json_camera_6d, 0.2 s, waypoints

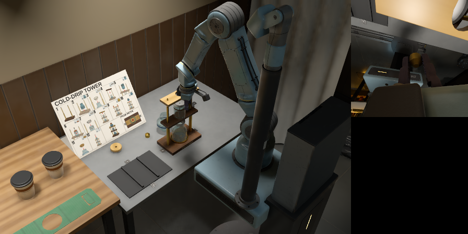R 50 -45 1629, 0 77 64, 34 -60 73, 24. Base. Camera 1285, 0 -78 -63
{"arm": {"position": [0.050, -0.045, 1.629], "rotation": [-0.939, -0.219, 0.264, 0.343, -0.597, 0.726], "gripper": 0.024}, "base": [0.000, 0.000, 0.000]}

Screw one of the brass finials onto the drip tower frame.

{"arm": {"position": [0.059, -0.105, 1.630], "rotation": [-0.963, 0.167, -0.210, -0.268, -0.612, 0.744], "gripper": 0.000}, "base": [0.000, -0.001, 0.000]}
